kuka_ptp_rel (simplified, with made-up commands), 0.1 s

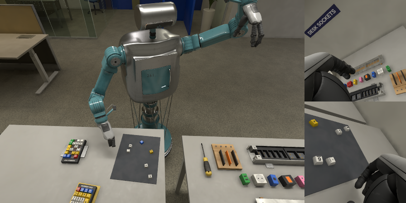R joints -1 29 18 127 37 -87 -1, 397 -366 52, -1 -1 -100, 99 11 -1, 16, tips 17 23 106, 18 65 107, 6 43 73. L joints 134 55 -66 94 93 -115 40, 397 320 530, 0 0 -100, -100 0 0, 96, tips 15 12 123, 21 -106 124, 4 -106 125. Torso joints 353. Base. Camera 939 -332 819, -69 26 -68, 35 94 0

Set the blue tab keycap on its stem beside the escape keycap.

R: PTP_REL {A1 1.30, A2 -0.84, A3 -3.27, A4 -0.09, A5 -1.04, A6 0.02, A7 -0.31}
R: GRIP(13.3)
